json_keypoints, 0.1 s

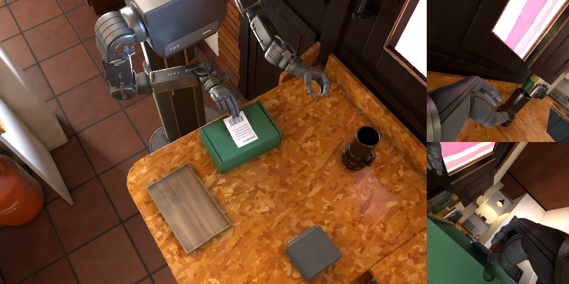R 328 26 114, 84 -9 -53, 53 -1 85, 16, tips 13 23 105, 20 52 105, 5 53 105, -8 34 55, -18 33 50. L 441 288 170, 91 -34 -25, -35 -94 -1, 20, tips 12 -23 105, 18 -56 105, 3 -55 105, -10 -56 102, -23 -58 91. Base. Camera 938 -367 1307, -42 21 -89, 52 85 -5
{"right": {"points": [226.6, 36.9, 177.5, 318.1, 26.3, 98.5, 337.5, 25.8, 129.3], "thumb": [12.8, 23.4, 104.8], "index": [20.1, 52.3, 105.2], "middle": [5.3, 52.6, 105.4], "ring": [-8.4, 33.8, 55.3], "little": [-17.7, 33.0, 49.7]}, "left": {"points": [331.5, 328.7, 199.2, 433.6, 269.6, 169.5, 447.6, 307.1, 169.8], "thumb": [12.2, -23.0, 104.8], "index": [17.8, -55.8, 105.1], "middle": [3.2, -55.5, 105.1], "ring": [-10.3, -56.1, 101.8], "little": [-23.0, -57.6, 91.5]}, "base": [0.0, 0.0, 0.000]}

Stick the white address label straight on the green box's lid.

{"right": {"points": [224.2, 36.7, 178.1, 315.9, 26.1, 99.3, 335.0, 25.6, 129.8], "thumb": [11.1, 23.6, 104.7], "index": [20.1, 52.4, 105.1], "middle": [5.4, 52.1, 105.4], "ring": [-8.5, 34.5, 54.4], "little": [-17.3, 33.1, 50.0]}, "left": {"points": [331.1, 328.7, 199.4, 433.1, 269.5, 169.7, 447.2, 307.2, 170.0], "thumb": [12.1, -23.2, 104.8], "index": [17.8, -56.5, 104.9], "middle": [3.2, -55.6, 105.0], "ring": [-10.3, -55.8, 101.7], "little": [-23.2, -57.2, 91.5]}}
